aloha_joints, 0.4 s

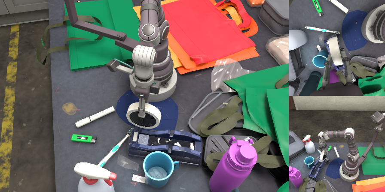R joints 0 11 30 106 14 64 -91, 216 94 184, 0 -1 -100, -95 -31 0, 23. Camera 562 309 777, -51 -32 -80, -53 85 0
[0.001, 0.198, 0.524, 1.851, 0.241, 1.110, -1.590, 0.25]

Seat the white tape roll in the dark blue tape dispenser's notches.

[-0.406, 0.423, 0.524, 1.576, 0.512, 1.138, -1.547, 0.00]
